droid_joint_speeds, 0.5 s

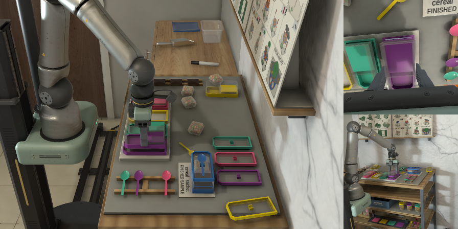R joints 24 6 -9 123 2 51 -34, 363 -204 71, 0 0 -100, 0 -100 0, 57. Torso joints 418. Base. Camera 458 -1236 799, -1 85 -53, 100 1 0

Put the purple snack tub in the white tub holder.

[0.01, 0.05, 0.00, 0.05, 0.01, -0.10, -0.02, 0.50, 0.000, 0.000, 0.000, 0.000]
